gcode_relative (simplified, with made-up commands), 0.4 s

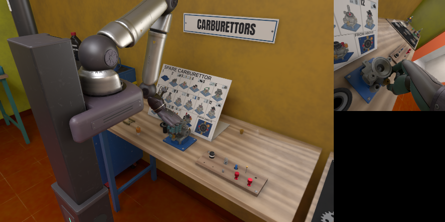R 342 -55 64, 0 0 -100, 26 -97 0, 0, tips 5 37 124, 26 54 126, 7 45 70, -10 42 62, -21 41 55. Base. Camera -316 -592 657, 66 58 -48, 65 -76 -2

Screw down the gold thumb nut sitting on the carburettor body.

M100 (thumb) 2.6 -1.1 -0.9
M100 (index) -2.3 1.4 -0.2
